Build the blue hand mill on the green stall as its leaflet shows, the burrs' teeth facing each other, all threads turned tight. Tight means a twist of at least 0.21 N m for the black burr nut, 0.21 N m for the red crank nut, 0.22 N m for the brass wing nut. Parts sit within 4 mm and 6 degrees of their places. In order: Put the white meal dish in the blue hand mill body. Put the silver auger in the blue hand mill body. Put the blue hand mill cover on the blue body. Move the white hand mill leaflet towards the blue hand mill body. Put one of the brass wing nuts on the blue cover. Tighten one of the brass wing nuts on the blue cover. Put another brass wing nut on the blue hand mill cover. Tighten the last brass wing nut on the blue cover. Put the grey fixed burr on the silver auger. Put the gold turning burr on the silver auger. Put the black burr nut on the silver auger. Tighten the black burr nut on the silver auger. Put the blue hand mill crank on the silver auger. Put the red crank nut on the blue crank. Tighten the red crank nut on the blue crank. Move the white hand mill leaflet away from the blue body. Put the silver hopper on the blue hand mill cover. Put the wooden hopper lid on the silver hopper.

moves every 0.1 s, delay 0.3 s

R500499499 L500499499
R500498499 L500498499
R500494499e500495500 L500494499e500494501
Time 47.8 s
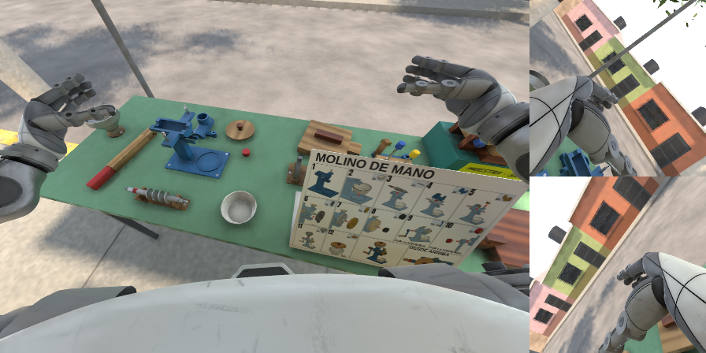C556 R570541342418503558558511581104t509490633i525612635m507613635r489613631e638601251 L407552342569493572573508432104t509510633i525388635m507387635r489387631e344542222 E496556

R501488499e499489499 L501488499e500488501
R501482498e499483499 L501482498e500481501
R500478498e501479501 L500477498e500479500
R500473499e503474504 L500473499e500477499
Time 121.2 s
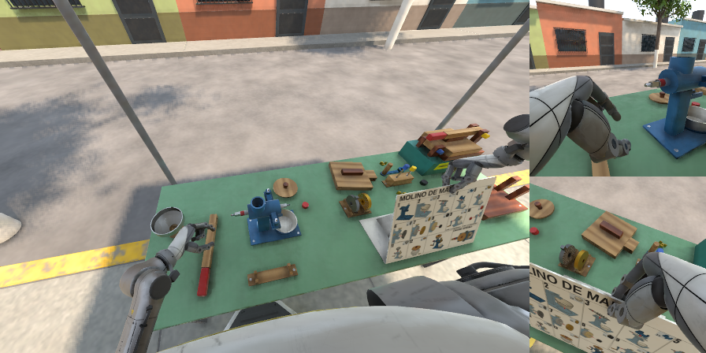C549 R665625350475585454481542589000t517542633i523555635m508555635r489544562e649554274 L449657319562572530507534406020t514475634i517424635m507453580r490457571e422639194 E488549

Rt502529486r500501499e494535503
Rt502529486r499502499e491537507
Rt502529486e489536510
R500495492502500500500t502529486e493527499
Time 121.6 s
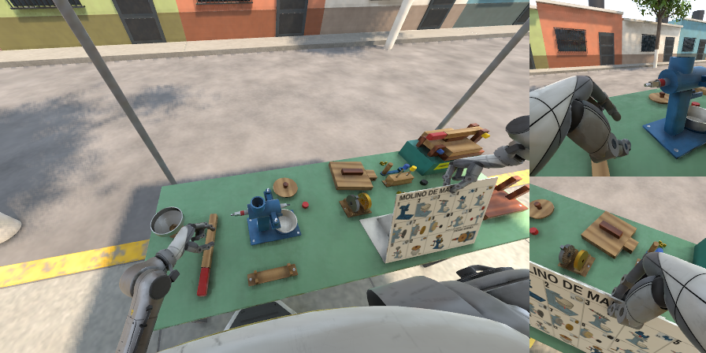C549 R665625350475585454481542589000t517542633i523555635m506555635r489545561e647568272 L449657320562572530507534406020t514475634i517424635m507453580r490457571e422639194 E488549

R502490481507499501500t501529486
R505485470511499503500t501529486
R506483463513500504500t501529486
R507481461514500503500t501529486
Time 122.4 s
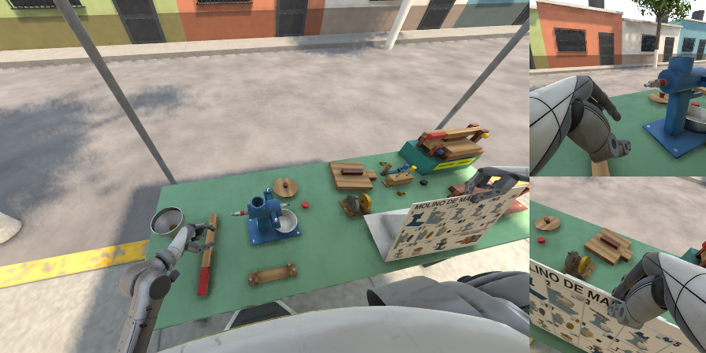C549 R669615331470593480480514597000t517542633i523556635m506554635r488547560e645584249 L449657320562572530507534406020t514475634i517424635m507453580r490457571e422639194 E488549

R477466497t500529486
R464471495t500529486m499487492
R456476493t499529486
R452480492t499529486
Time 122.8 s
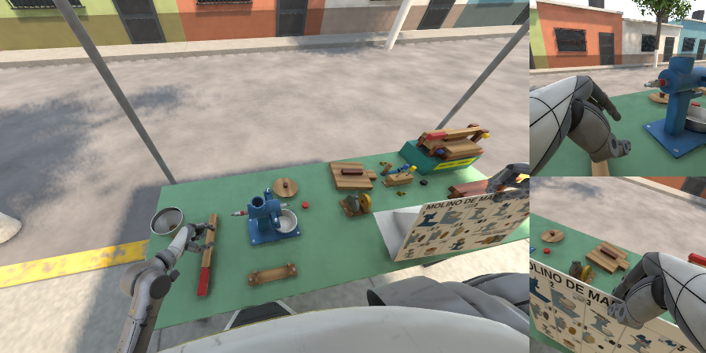C549 R664602329470594482479512597000t517542633i523556635m508554635r488547560e646582244 L449657320562572530507534406020t514475634i517424635m507453580r490457571e422639194 E488549

R451481493500501501500t499529486
R451481495t499529486
R450482497t499529486
R451483504t499529486
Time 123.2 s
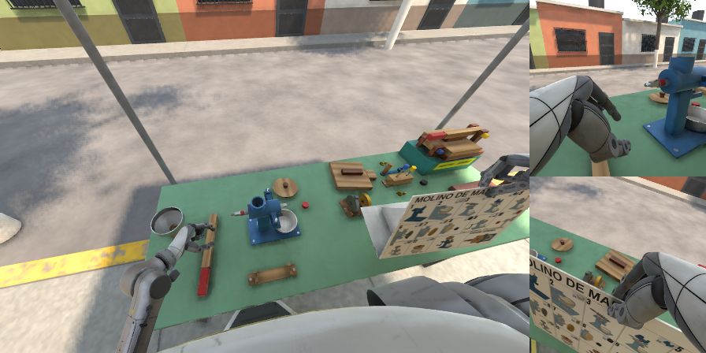C549 R647594326470594482480512597000t517542633i523556635m505554635r488547560e645584238 L449657320562572530507534406020t514475634i517424635m507453580r490457571e422639194 E488549

R452483512t498529486
R455485523t498529486
R460488531t498529486
R464490537500500501500t498529486
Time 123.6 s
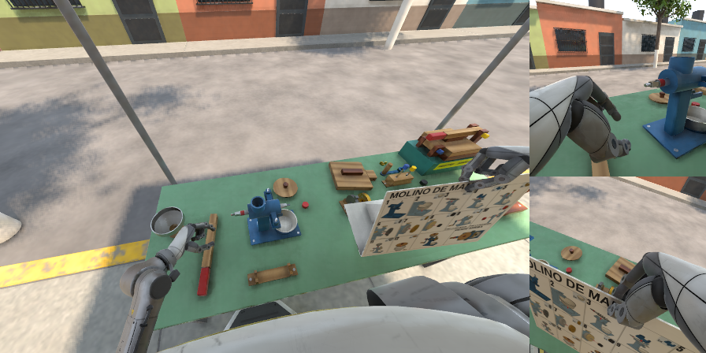C549 R625587329470594482480512597000t517542633i523556635m505554635r488547560e645583239 L449657320562572530507534406020t514475634i517424635m507453580r490457571e422639194 E488549

R467491540t497529486e505485539
R469491541t497529486e502488542
R470492542t497529486e500486543
R470492543t497529486e500480540
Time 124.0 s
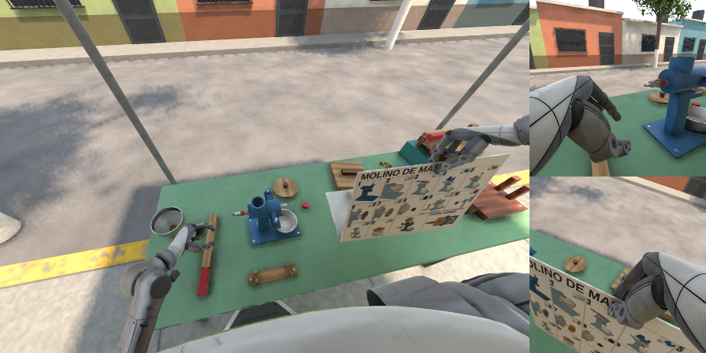C549 R612584342470593481480513597000t517542633i523556635m505554635r488547560e648577253 L449657320562573530507534406020t514475634i517424635m507453580r490457571e422639194 E488549

R471494543t496529486
R472495543t496529486
R474497544t496529486
R476499545t496529486m500488493
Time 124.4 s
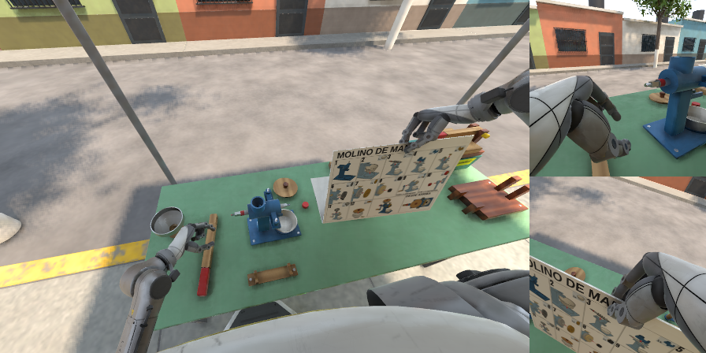C549 R600582360470593480479514597000t517542633i523556635m505554635r488547560e648568270 L449657320562573530507534406020t514475634i517424635m507453580r490457571e422639194 E488549

R477501546t495529486e485499543
R477502546t495529486
R476502546t495529486i498485493m496487492
R476502546t495529486
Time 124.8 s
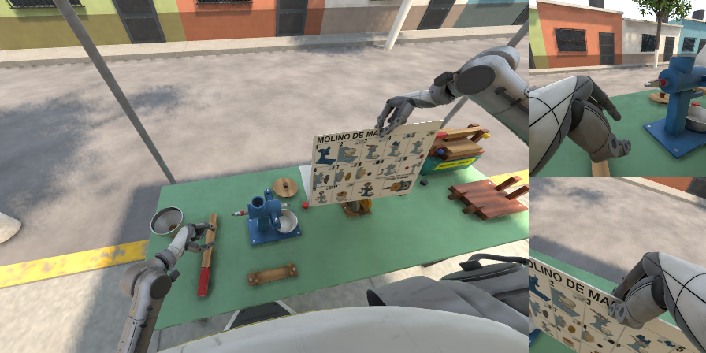C549 R590582379469593480479514597000t517542633i523556635m509554635r488547560e644561288 L449657319562573530507534406020t514475634i517424635m507453580r490457571e422639194 E488549

R474503545t495529486i499484493
R469504539t495529486i500482491
R462504532t495529486i499483492m498488493
R456504521t495529486i497488495
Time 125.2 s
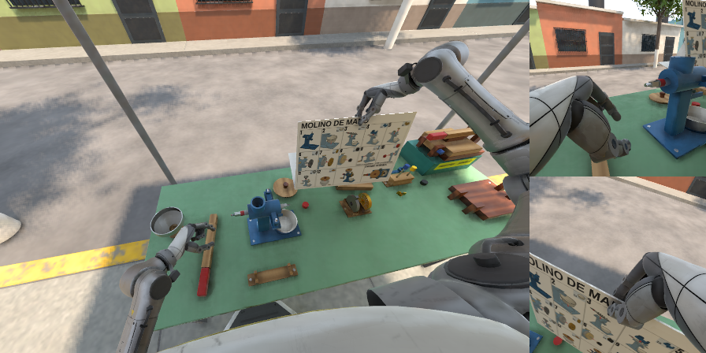C549 R580584399469593480479513597000t517542633i522556635m507553634r488547560e633565307 L449657319562573530507534406020t514475634i517424635m507453580r490457571e422639193 E488549

R451504509t495529486i498488495m498486492
R449505498501501500500t495529486i498487494
R449504492t494529486i497488494
R449505489t494529486
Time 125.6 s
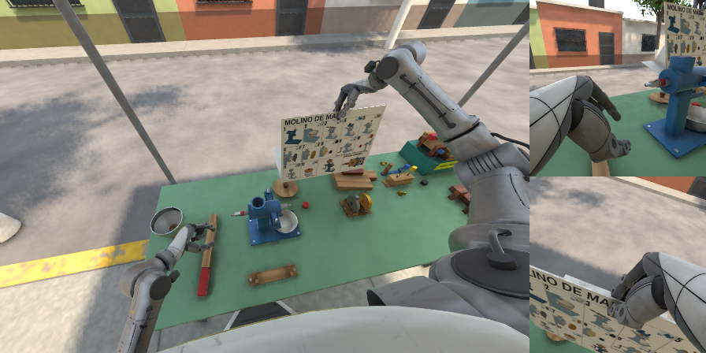C549 R560587408469593481480513597000t517542633i526556636m507554635r488547560e622570319 L450657319562573530507534406020t514475634i517424635m507453580r490457571e423639193 E488549

R449504488t494529486i497489495
R449505488t494528486
R449504488t494528486
R449504487t494528486
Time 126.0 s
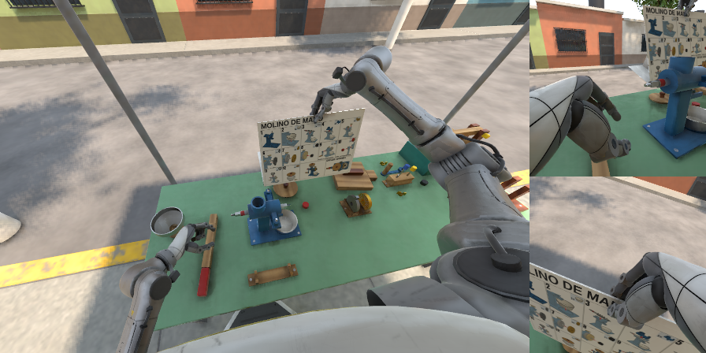C549 R541590405469593482480513597000t517542633i526556635m508554635r488547560e614574325 L450657319562573530507534406020t514475634i517424635m507453580r490457571e423639193 E488549

R450505487t494528487i497488495
R450505487t494528487
R450505487t494528487
R450504487t494528487
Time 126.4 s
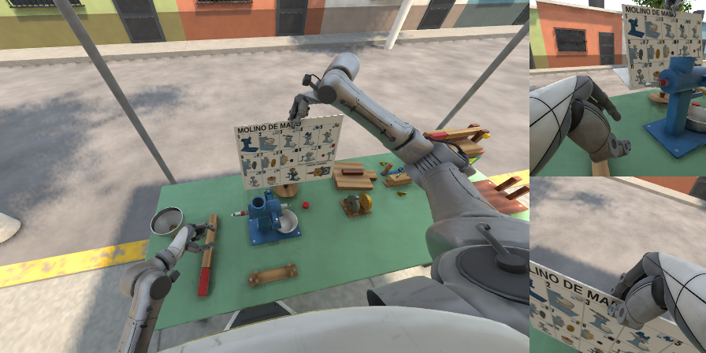C549 R520592400469593482480513597000t517542633i526556635m508555635r488547560e603579331 L450657319562572530507534406020t514475634i517424635m507453580r490457571e423639193 E488549

R450504487t494528487i496489496
R450503487t494528487
R451504486t494528486i496489495
R451503486t494528487i497488495
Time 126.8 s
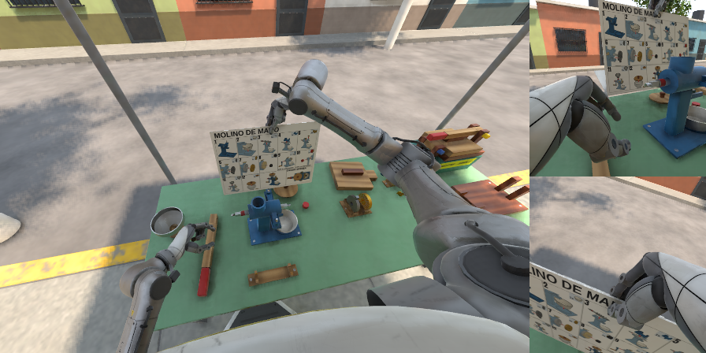C549 R499595395469593482480513597000t517542633i526556635m508555635r488547560e589582337 L450657319562572530507534406020t514475634i517424635m507453580r490457571e423639193 E488549

R451503486t494528487i497487494
R451503486t494528487
R451503485t494528487i496489495
R451503485t495528487i496490496
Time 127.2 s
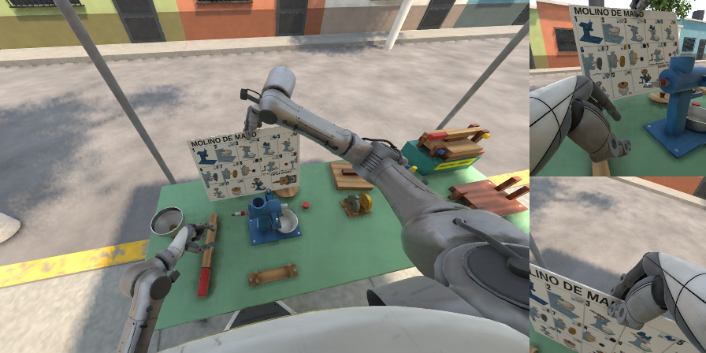C549 R478597390469593482480513597000t517542633i526556636m508555635r488547560e573585341 L450657319562572530507534406020t514475634i517424635m507453580r490457571e423639193 E488549

R451503485t495528486
R460509488501500501500t495528487i497488495e468502500
R473517491t495528487i497487494e480506497
R487523495t494528487
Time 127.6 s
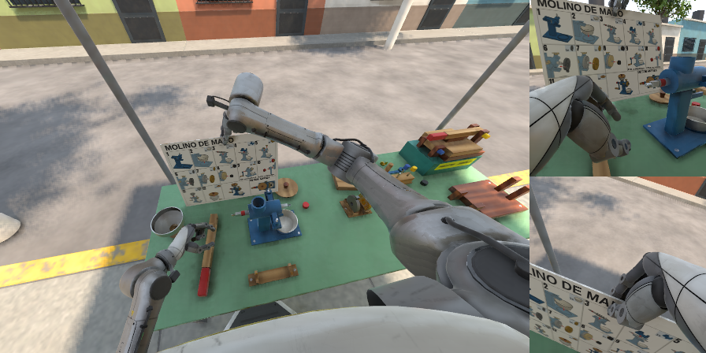C549 R457599384469593481480513597000t517542633i525556636m508555635r488547560e556585343 L450657319562572530507534406020t514475634i517424635m507453580r490457571e423639193 E488549

R497522498t494528487
R501515499t495528487i497489495
R502506499t495528486m498485491
Rt495528486
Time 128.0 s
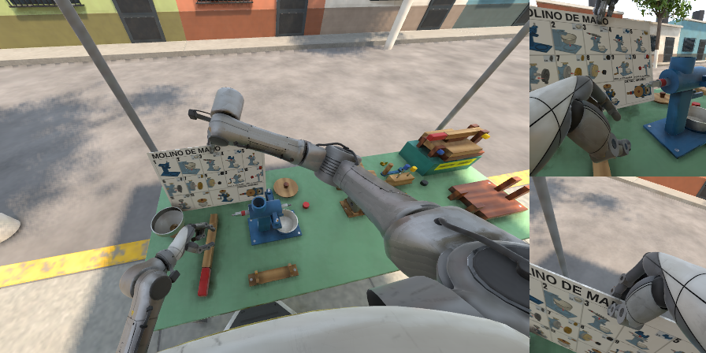C549 R449608382469593482480512597000t517542633i526555635m508555635r488547560e551589341 L450657319562572530507534406020t514475634i517424635m507453580r490457571e423639193 E488549

Rt495528487
Rt495528487m500487493
Rt495528487
Rt494528487m499487492
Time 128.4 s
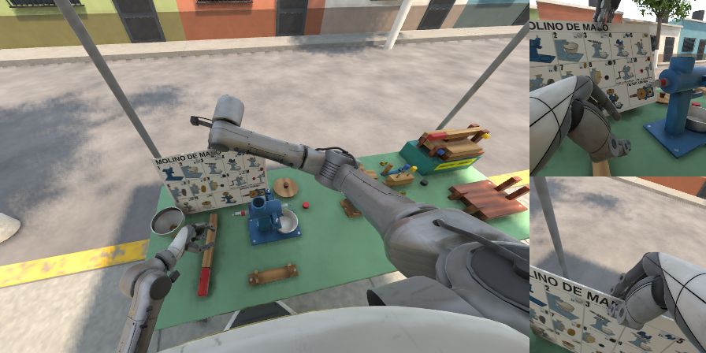C549 R449610382469593482480512597000t517542633i527556635m505554635r488547560e551590340 L450657319562572530507534406020t514475634i517424635m507453580r490457571e423639193 E488549

R503498500t495528487m496485491
Rt495528487i496490496
R503498499t495528487
Rt495528487i496489495
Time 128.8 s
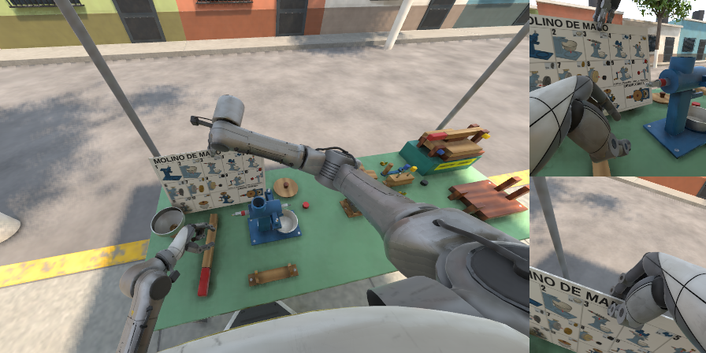C549 R449610382469593482480512597000t517542633i527555635m509555635r488547560e551590340 L450657319562572530507534406020t514475634i517424635m507453580r490457571e423639193 E488549

Rt495528487i496487494m499486492
Rt495528487
R501503503499499501500t495528487
R501510507499498503500t495528487
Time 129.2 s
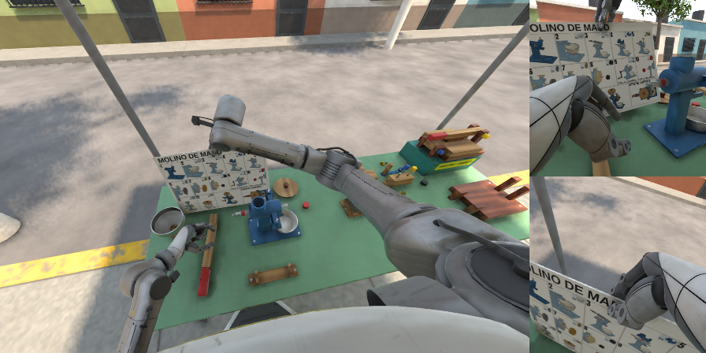C549 R450610382469593482480512597000t517542633i526556635m506554635r488547560e552591340 L450657319562572530507534406020t514475634i517424635m507453580r490457571e423639193 E488549

R501514507499498504500t495528487m496486491
R502514505t495528487
R500511509497500501500t495528487
R497509516494500499500t495528487
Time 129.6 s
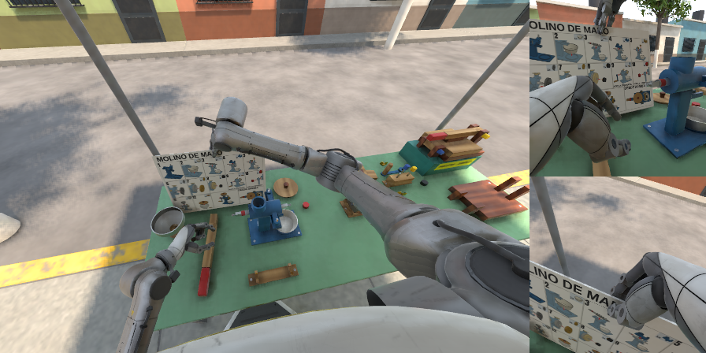C549 R450615385466592480477513597000t517542633i526556635m509554635r488547560e553593339 L450657319562572530507534406020t514475634i517424635m507453580r490457571e423639193 E488549

R496508523491500498500t495528487
R496508525490500498500t495528487
R496508525490500498500t495528487
R496509525490500498500t495528487
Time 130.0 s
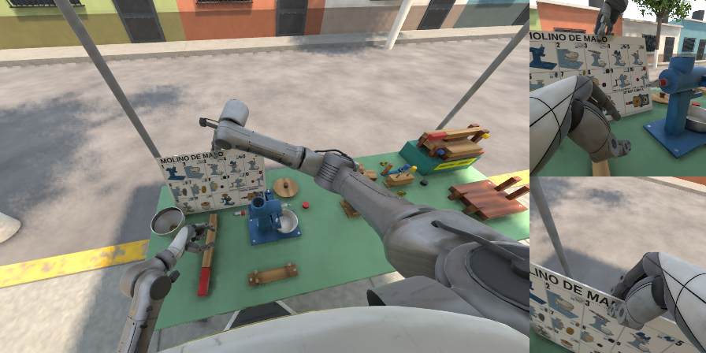C549 R449619391467590472477521595000t517542633i526556635m508554635r488547560e548591340 L450657319562572530507534406020t514475634i517424635m507453580r490457571e423639193 E488549

R496509522491501498500t495528487
R497508518493501499500t495528487
R499504511496500499500t495528487
Rt495528487
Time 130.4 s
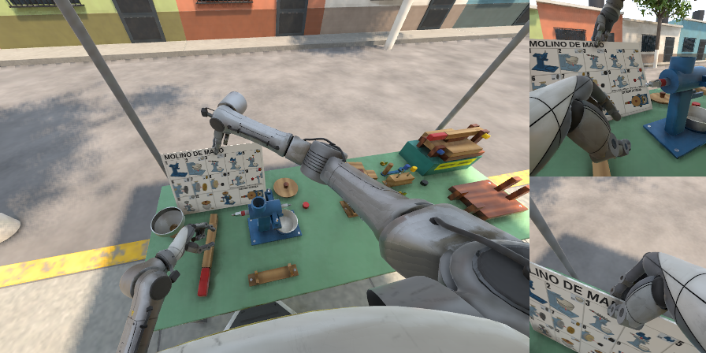C549 R446624401470586458478536591000t517542633i526556635m508554635r488547560e537582342 L450657319562572530507534406020t514475634i517424635m507453580r490457571e423639193 E488549

Rt496528487
Rt496528487
R502500499t498523490i497490496m497487493 L500499499
Rt498510496i499496498m498495497 L492497495
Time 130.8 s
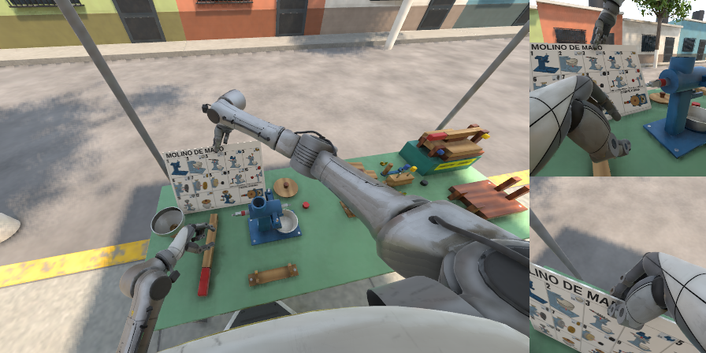C549 R446625404471584455478540589000t517542633i526556635m508554635r488547560e532579342 L450657319562572530507534406020t514475634i517424635m507453580r490457571e423639193 E488549

Rt500499500i500501500m500501500 L482494491
L469492485
Ri500501500m501501500 L458490479
Rt500500499i500501500 L453489475e453472477
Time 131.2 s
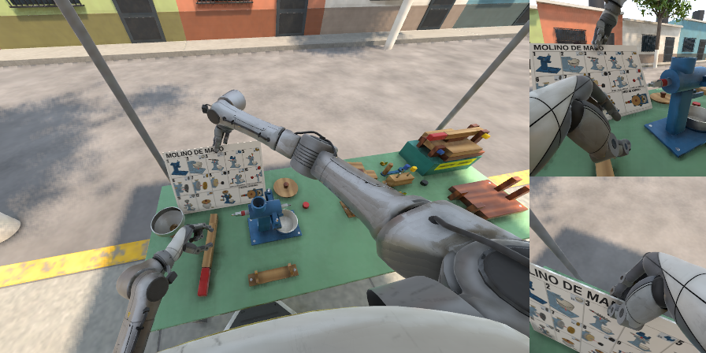C549 R446625404471585455478540589000t517540633i526557635m508555635r488547560e532579342 L445656317562572530507534406020t514475634i517424635m507453580r490457571e419637191 E488549

Rt500499500i500502500m500502500 L452489473e454467476
Rt499495500i500507500m500507500r500499502 L453490472e455462476
Rt498490501i500511500m499513500r500499505 L454491471500501500500e458458476
Rt498488500i500513500m499514500r500499506 L455493468e465457476
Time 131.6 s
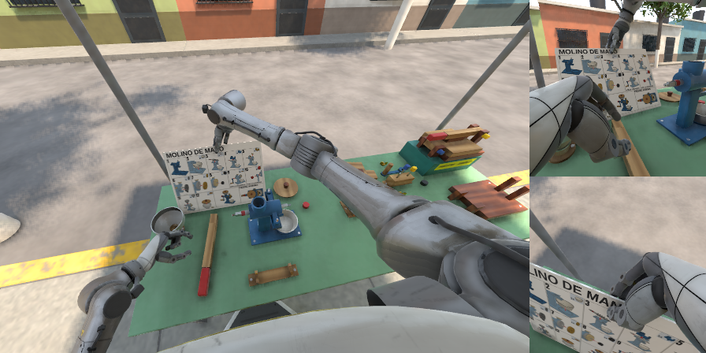C549 R446625404471585455478540589003t517538633i526558635m508557635r488547560e532579342 L425651306562572531507534406020t514475634i517424635m507453580r490457571e401626181 E488549

Rt498488500i499513500m499513500r501499506 L457495466e476461477
Rt499493500m499509500r501499505 L458496464e488469478
Rr501498504 L459496463
Rt500500501r500498503 L460496464500501499500
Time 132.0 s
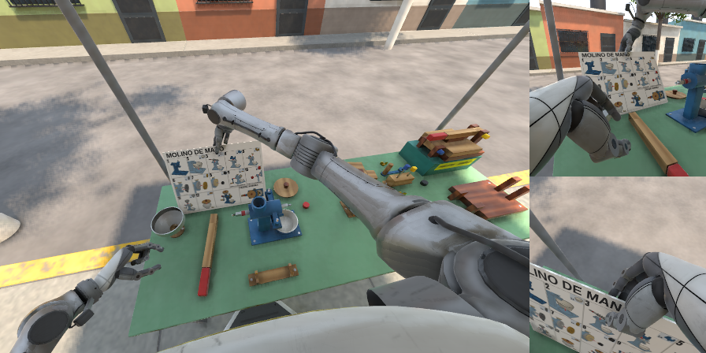C549 R446625404471585455478540589029t515526633i526572635m507572635r489546566e533580342 L408649294562573530506534406020t514475634i517424635m507453580r490457571e387608170 E488549

Rt500502500 L461496467
R500491503t500502500 L468497474
R499481507 L477497481
R500473510 L488498489
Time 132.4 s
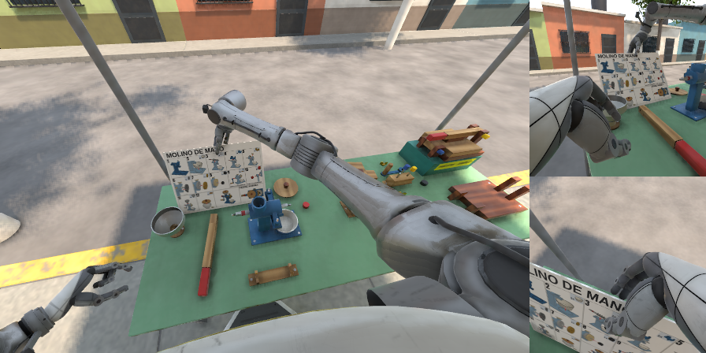C549 R446625404471585455478540589037t514524634i525576635m507577635r489543571e533580343 L390648280562572530506534406020t514475634i517424635m507453580r490457571e388600162 E488549

R504469510
R516464505e512482508
R529462497e532490510
R540463492501500501500
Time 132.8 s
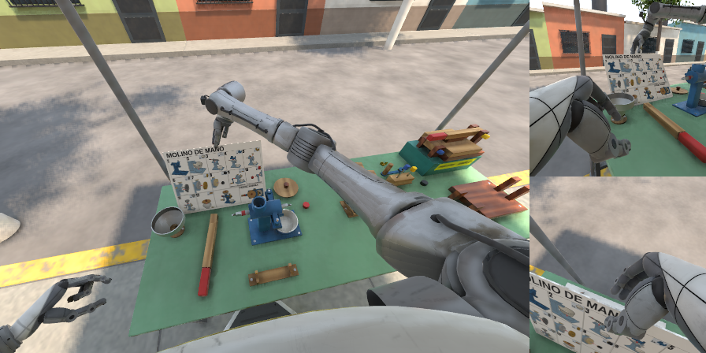C549 R446616408471585455478540589036t514525634i525576635m507577635r489543571e530572344 L384647275563572530506534406020t514475634i517424635m507453580r490457571e389599161 E488549

R545466489501500502500
R549473488501500502500
R551480487502499502500
R553489487503498503500
